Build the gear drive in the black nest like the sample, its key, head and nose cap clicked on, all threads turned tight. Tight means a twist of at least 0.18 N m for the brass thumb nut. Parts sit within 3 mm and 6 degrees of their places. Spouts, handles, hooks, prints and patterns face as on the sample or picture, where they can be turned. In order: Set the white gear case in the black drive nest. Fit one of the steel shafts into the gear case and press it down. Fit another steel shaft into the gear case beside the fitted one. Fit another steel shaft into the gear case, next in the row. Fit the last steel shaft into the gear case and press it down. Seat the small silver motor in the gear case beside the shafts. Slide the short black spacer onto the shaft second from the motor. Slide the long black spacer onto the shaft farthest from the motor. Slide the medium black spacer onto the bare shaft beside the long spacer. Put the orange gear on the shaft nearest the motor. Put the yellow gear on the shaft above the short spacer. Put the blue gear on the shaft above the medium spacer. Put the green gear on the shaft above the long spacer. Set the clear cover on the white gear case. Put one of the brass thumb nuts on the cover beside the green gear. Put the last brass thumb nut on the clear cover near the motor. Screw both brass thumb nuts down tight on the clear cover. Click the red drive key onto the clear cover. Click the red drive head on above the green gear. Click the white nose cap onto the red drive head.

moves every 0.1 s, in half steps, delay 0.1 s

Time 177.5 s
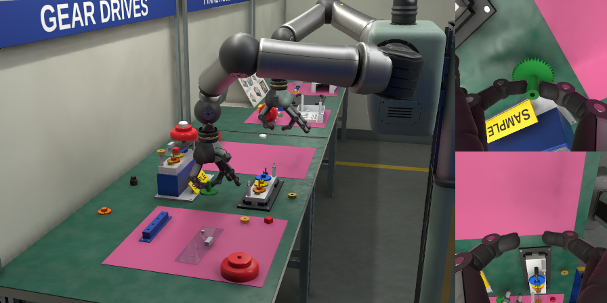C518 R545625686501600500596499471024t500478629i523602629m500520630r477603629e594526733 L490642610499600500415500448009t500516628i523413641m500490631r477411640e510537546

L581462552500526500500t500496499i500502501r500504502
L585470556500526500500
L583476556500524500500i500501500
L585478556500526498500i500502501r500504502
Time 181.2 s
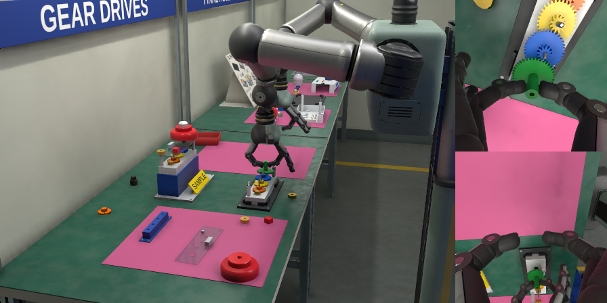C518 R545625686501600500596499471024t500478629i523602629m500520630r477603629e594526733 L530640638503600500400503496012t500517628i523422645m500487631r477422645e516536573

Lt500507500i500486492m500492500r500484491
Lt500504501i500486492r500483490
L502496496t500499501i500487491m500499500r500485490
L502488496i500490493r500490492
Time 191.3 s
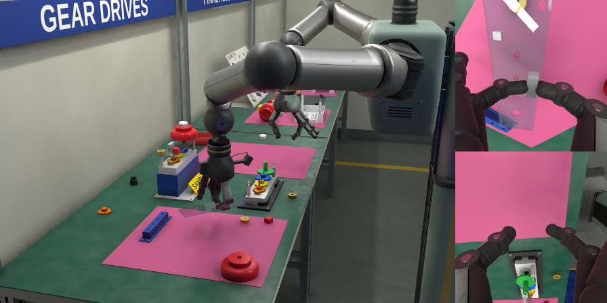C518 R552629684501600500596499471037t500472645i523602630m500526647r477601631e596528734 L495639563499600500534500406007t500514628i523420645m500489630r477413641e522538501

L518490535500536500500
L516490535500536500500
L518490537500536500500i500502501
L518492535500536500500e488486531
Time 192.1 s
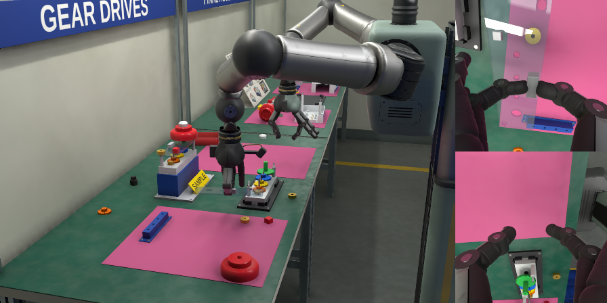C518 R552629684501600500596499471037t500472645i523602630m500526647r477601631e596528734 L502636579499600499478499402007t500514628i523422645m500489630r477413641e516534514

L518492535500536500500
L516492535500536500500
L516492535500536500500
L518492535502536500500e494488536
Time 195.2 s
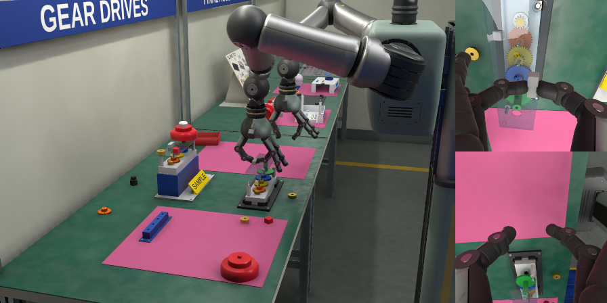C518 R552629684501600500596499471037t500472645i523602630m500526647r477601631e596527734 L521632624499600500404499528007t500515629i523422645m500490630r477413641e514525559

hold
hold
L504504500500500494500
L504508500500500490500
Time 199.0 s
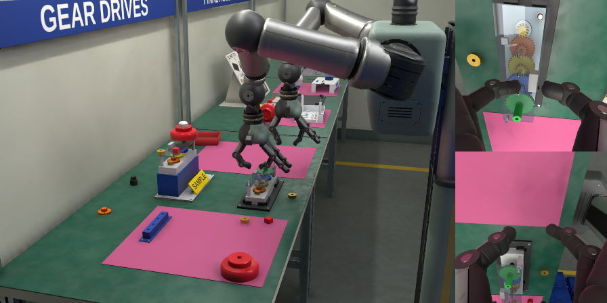C518 R552632667501600501599499490037t500472645i523602630m500526647r477601631e580527725 L520633617504600500404504528023t500521629i523400631m500481630r477400632e513526552

R499514394498474500500e414498422 L483474399500500502500
R501516394500474500500 L481480393500500502500
R501516394500476500500 L481484395500500502500
R501518396498474500500 L481484393500500502500e525488397
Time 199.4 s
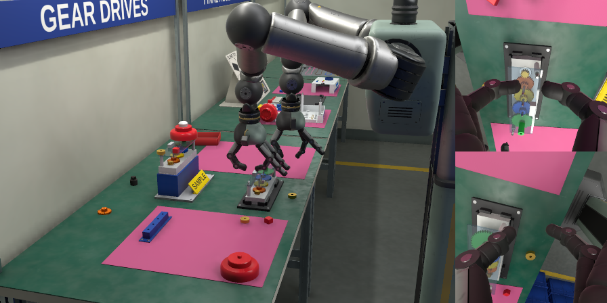C518 R551636644501600501600499509037t500472645i523602630m500526647r477601631e560528705 L515629595502600500404502528023t500521629i523400631m500481630r477400631e515523529

R499518400498474500500 L481482395500500502500e531490400
R499524404500474500500 L481482399498500502500e535494402
R500532412500474502500 L481484401498500502500e539500408
R501540438498474502500 L484486413498500502500e538504420
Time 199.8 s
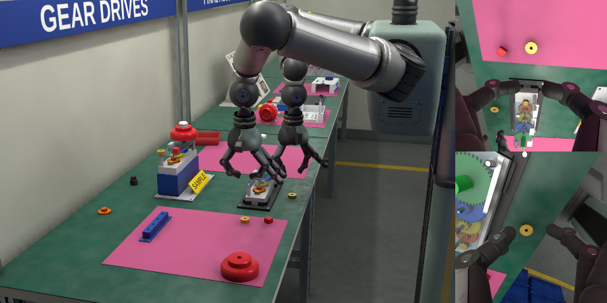C518 R550641622500600501596499529037t500472645i523602630m500526647r477601631e549532684 L511626572501600501404500528023t500521629i523400631m500481630r477400631e523521507

R502542464498476500500 L489488430e533506438
R501526486500486500500 L496492466498500502500e516506469
L500496492e504500494
hold
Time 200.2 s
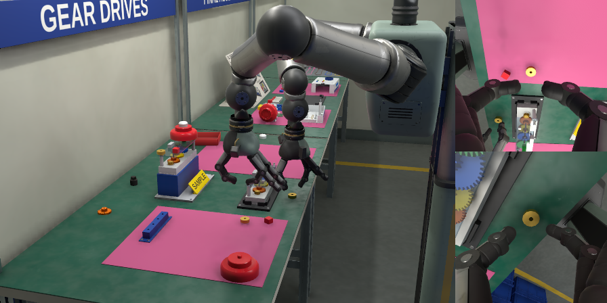C518 R550647617501600502592499540037t500472645i523602630m500526647r477601631e546537678 L509624562499600500404499528023t500521629i523400631m500481630r477400631e528522498

hold
hold
hold
L504498502
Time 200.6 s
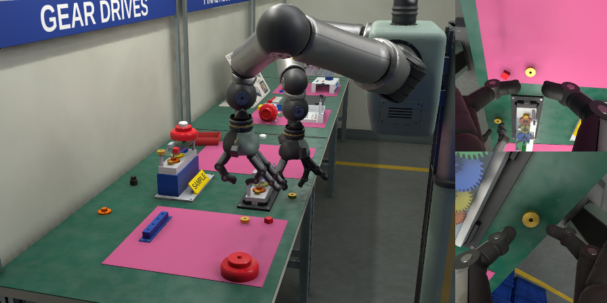C518 R550647617500600501592499540037t500472645i523602630m500526647r477601631e546537678 L509624562499600500404499528023t500521629i523400631m500481630r477400631e528522498

L504498504
hold
R502500502 L502498504
hold
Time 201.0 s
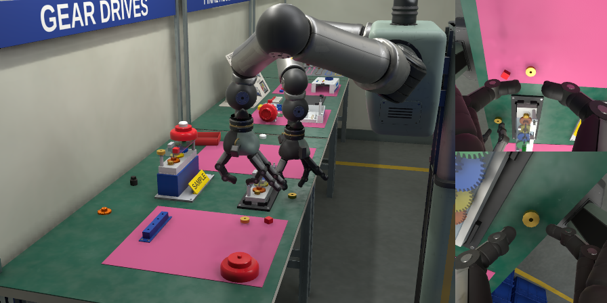C518 R550647617500600501592499540037t500472645i523602630m500526647r477601631e546537678 L509624562499600500404499528023t500521629i523400631m500481630r477400631e528522498

hold
R502514502498500500500
R502530504
R502534504
R504528500
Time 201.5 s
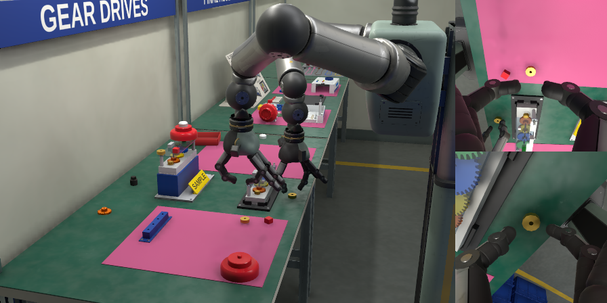C518 R550652618501600501592499540037t500472645i523602630m500526647r477601631e545541679 L509624562499600500404499528023t500521629i523400631m500481630r477400631e528522498

R504516500
hold
hold
hold
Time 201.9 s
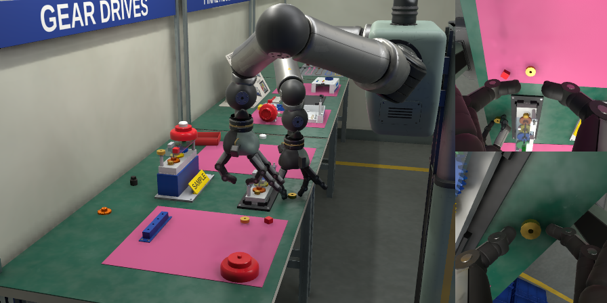C518 R550655617500600501592499540037t500472645i523602630m500526647r477601631e545543678 L509624562499600500404499528023t500521629i523400631m500481630r477400631e528522498

hold
hold
R502498504
hold
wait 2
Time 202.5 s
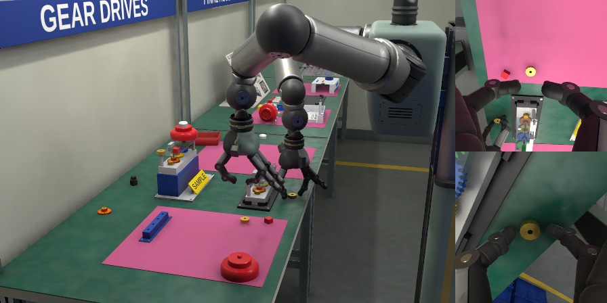C518 R550655618500600501592499540037t500472645i523602630m500526647r477601631e545542679 L509624562499600500404499528023t500521629i523400631m500481630r477400631e528522498

Lt500502503m500498503
Lt500513511m500487511
Lt500530517m500467517
Lt500543515m500458514
Lt500543506m500463506
Lt500529500m500474499
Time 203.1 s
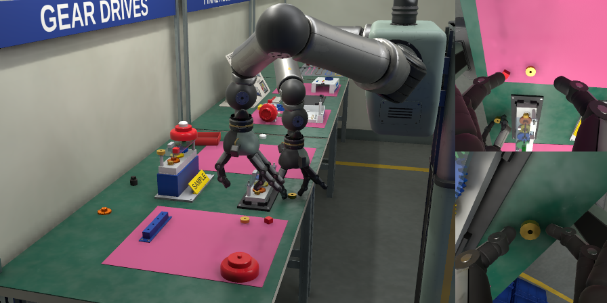C518 R550655618500600501592499540037t500472645i523602630m500526647r477601631e545542679 L509624562499600500404499528091t500553647i523400631m500445648r477400631e528522498

Lt500516497
hold
hold
Rt500503500m500496500r500502498 L505518512500514500500t500497500i500498498m500504500r500498498
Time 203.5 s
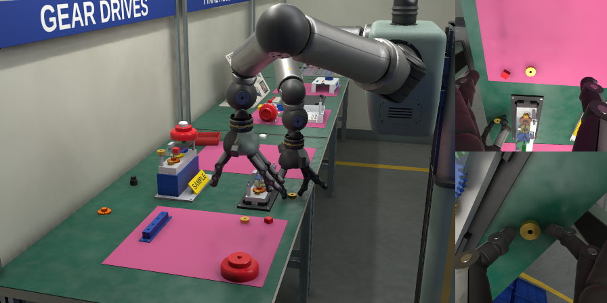C518 R550655618500600501592499540037t500472645i523602630m500526647r477601631e545542679 L509624562499600500404499528126t500575645i523400631m500426647r477400631e528522498

Rt500505500m500495500 L507538526500528500500t500493500m500508500e473528523
Rm500495500 L508548532500534500500t500491500m500510500e469536526
Rt500505500m500495500 L508550532500534500500t500490500i500497497m500510500e470532534
Rt500505500m500495500 L510550532500534500500t500491500m500510500
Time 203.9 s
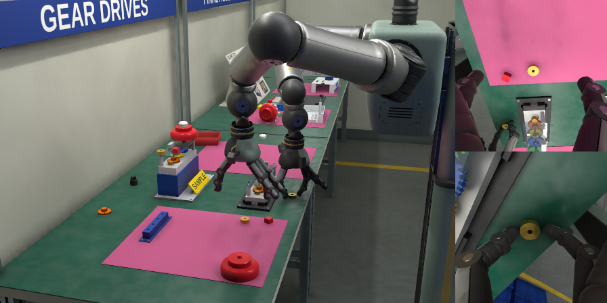C518 R550655618500600501592499540028t500476645i523602630m500522647r477600631e545542679 L510633568500600500412500547114t500567646i523401632m500436647r477400632e522528505

Rm500495500 L511548529500534502500t500492500m500511500
Rt500504500m500495500 L509548528500534502500t500494499m500511500e477534529
Rt500501500m500498499 L507542526502532500500t500494499m500511500e481542525
Rt500504499i500499500m500493498r500501499 L505524518502518500500t500494499m500511500e489530515
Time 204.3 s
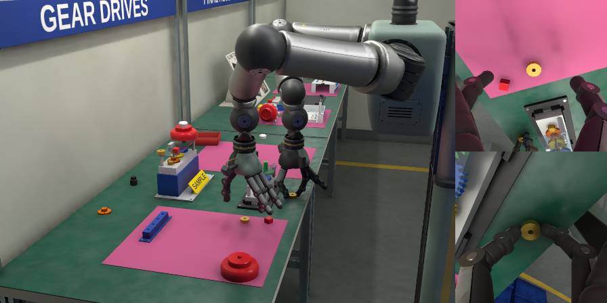C518 R550655618500600501592499540021t500479645i523602630m500518647r477600631e545542679 L511644574500600500427500568092t500558645i523401632m500448647r477400632e517535512

Rt500505498i500496503m500491496r500497502 Lt500492500m500511500
Rt500506498i500494505r500495504 L504498500t500492500m500512500
Ri500495504m500491497r500495504 L504498500500500500500t500491500m500512500
R502492502i500497502r500497502 Lt500491500m500512500
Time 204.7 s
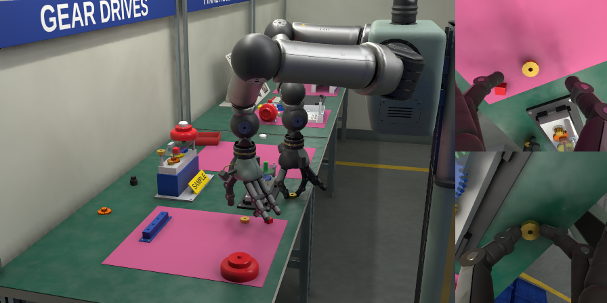C518 R550655618500600501592499540020t500479645i523594636m500517646r477594636e545542678 L511646575500600501430499572072t500551645i523401632m500462647r477400632e517536512

R500482502m500492498 Lt500491500m500510500
R500466504500506500500 Lt500491500m500505500
R498448510500514500500i500502499r500501499 Lt500491500m500504500
R491432526500516500500e520448537 Lt500490500
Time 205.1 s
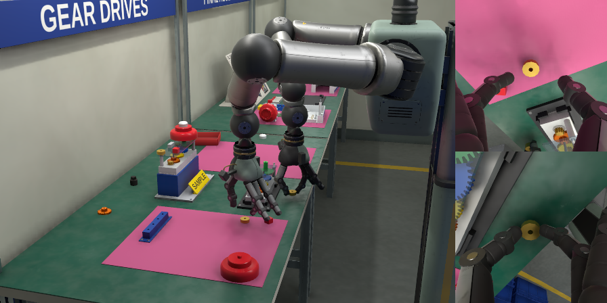C518 R549650618501600501593499537020t500479645i523588640m500517647r477589640e546538681 L511646575500600501430499572052t500541645i523401632m500472647r477400632e517536512

R482424547500516500500e531440555 Lt500489500
R475430561500516500500e537450568 Lt500498499i500497497m500504499
R470440574500516500500e544458576 Lt500496499i500500499m500509498r500500499
R466454578500516500500e546470572 Li500496497m500499500r500497497
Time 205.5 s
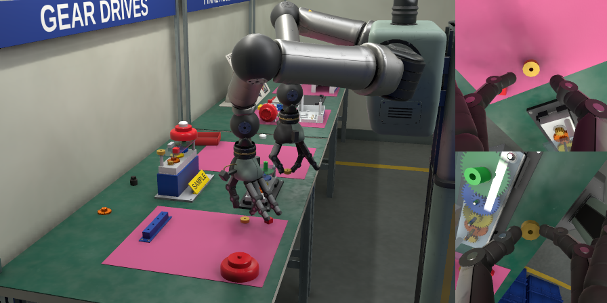C518 R545634629500600500597500525020t500479645i523591638m500517647r477587642e555526695 L511646575500600501430499572040t500533645i523401633m500475646r477401632e517536512

R468470574500516500500e541484562 Lt500499500m500499500
R477498555500518500500e524504541 Lt500496500i500496497m500502500r500496497
R490524531500516500500e507518520 Li500496496m500497500r500496496
R497522512 Lr500496496
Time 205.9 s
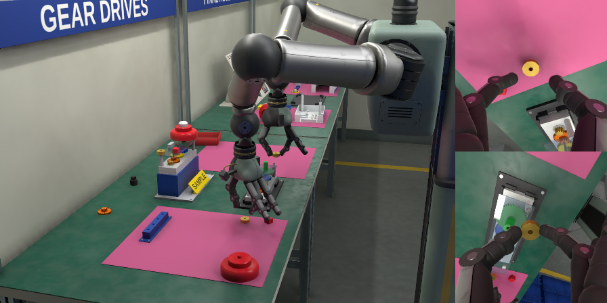C518 R539631643501600500599499512020t500479645i523592638m500517647r477587642e561526705 L511646575500600501430499572036t500531645i523400631m500477646r477400632e517537512

Li500498498
hold
hold
R502500502
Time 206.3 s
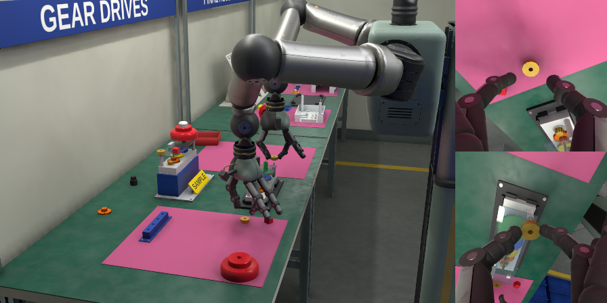C518 R538633644501600500599499510020t500479645i523592638m500517647r477587642e561526705 L511646575500600501430499572037t500529645i523397629m500473646r477397629e517537512

R502500502500502500500
R502502500
R502506498
R502510500
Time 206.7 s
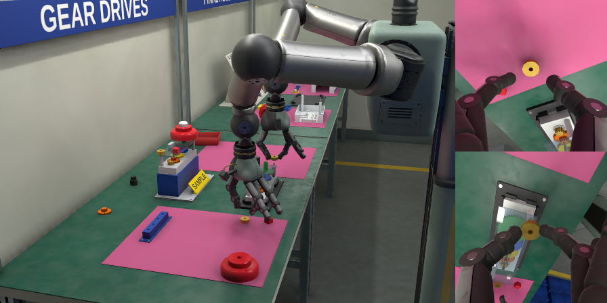C518 R538634644501600500600499509020t500479645i523592638m500517647r477587642e560527705 L511646575500600501430499572038t500529645i523397629m500473646r477397629e517537512

R502510500
R502508500
R502506500
R502504500
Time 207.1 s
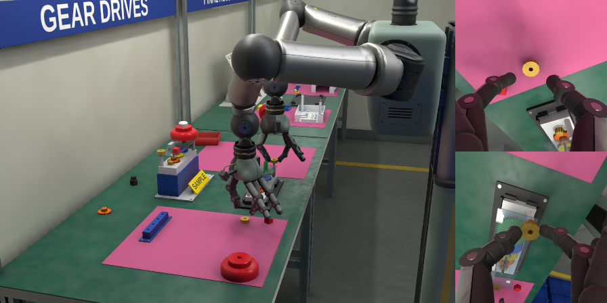C518 R538636644501600500600499509020t500479645i523592638m500517647r477587642e560528704 L511646575500600501430499572038t500529645i523397629m500473646r477397629e517537512

hold
hold
hold
R502504500
R502508500
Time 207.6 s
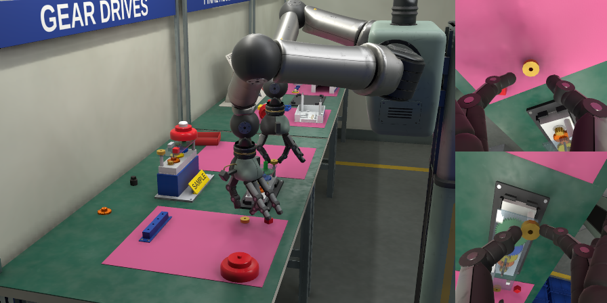C518 R538637644501600500600499509020t500479645i523592638m500517647r477587642e559529704 L511646575500600501430499572038t500529645i523397629m500473646r477397629e517537512

hold
hold
hold
L502514500
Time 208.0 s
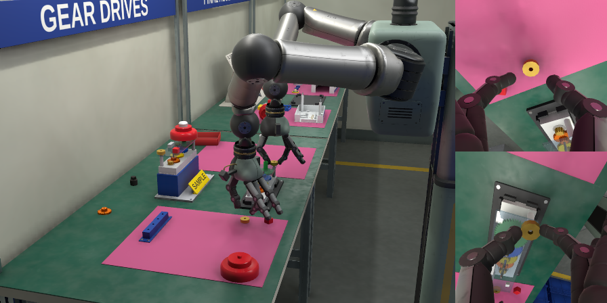C518 R538638644501600500600499509020t500479645i523592638m500517647r477587642e559529704 L511646575500600501430499572038t500529645i523397629m500473646r477397629e517537512

L502528500
L504532500
L502528500
L502518500
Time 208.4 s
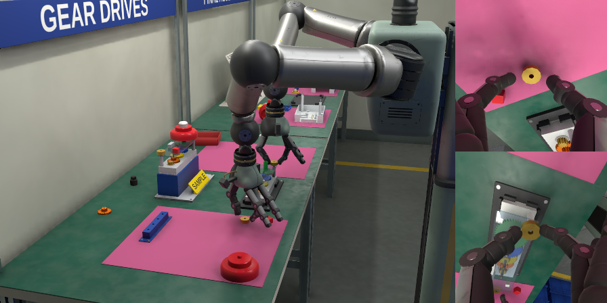C518 R538638644501600500600499509020t500480645i523592638m500517647r477587642e559529704 L512653575500600500430500572038t500528645i523397629m500473646r477397629e516541513

L502504502500500502500
hold
hold
Lt500499500m500501500
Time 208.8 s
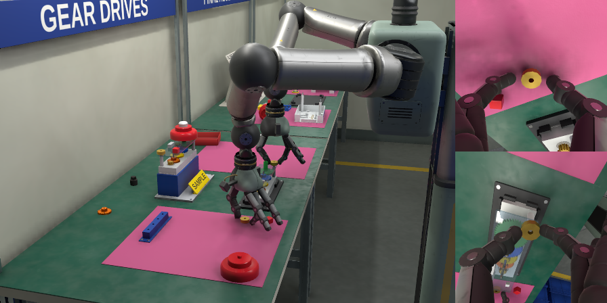C518 R538638644501600500600499509020t500480645i523592638m500517647r477587642e559529704 L512654575499600500430499572037t500528645i523397629m500474646r477397629e515541513

Lt500496500m500504500
hold
L502498500t500496500m500504500
Lt500496500m500504500
Lt500496500m500504500
Lt500496500m500504500
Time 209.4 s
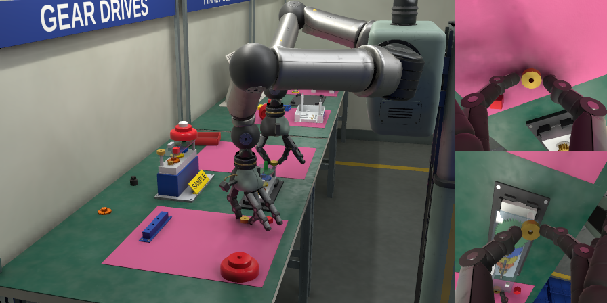C518 R538638644501600500600499509020t500480645i523592638m500517647r477587642e559529704 L512654575499600500430499572026t500523644i523397629m500479646r477397629e515541513

Lt500496500m500504500
Lt500496500m500504500
Lt500501500m500501500
Lt500497499i500503502m500506498r500503503
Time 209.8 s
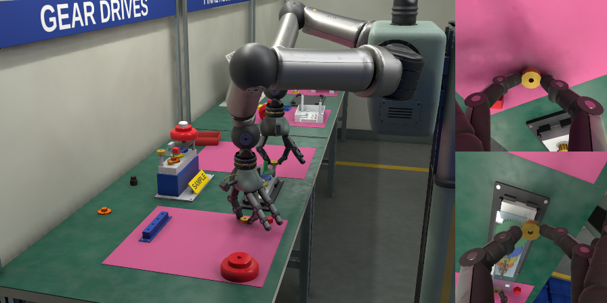C518 R538638644501600500600499509020t500480645i523592638m500517647r477587642e559529704 L511654575499600500430499572022t500521645i523397629m500481647r477397629e515541513

Lt500496498i500506505m500508497r500505504
L502498500t500494498i500506505r500506505
L502490500i500506505r500506505
L502482502t500495499i500506505r500506505
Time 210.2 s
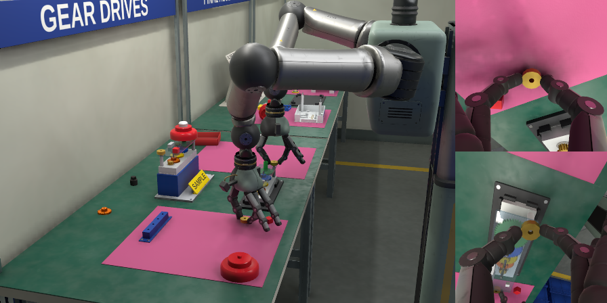C518 R538638644501600500600499509020t500480645i523592638m500517647r477587642e559529704 L512653575499600500430499572020t500520644i523403634m500482646r477403634e516541513

L502470510500490500500i500507505r500507505
L505458522498478500500i500507504r500507505
L506450542498472500500i500506504r500507504
L509446562500472500500i500506504r500507504e489468551
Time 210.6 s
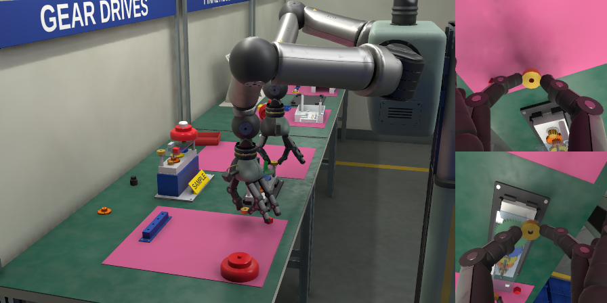C518 R538638644501600500600499509020t500480645i523592638m500517647r477587642e559529704 L512645580499600500421499561020t500520645i523411639m500482646r477411639e515537516

L512444574500474500500i500506504
L512446578500474500500i500504502r500505503
L512452576500472500500
L511462568500472500500
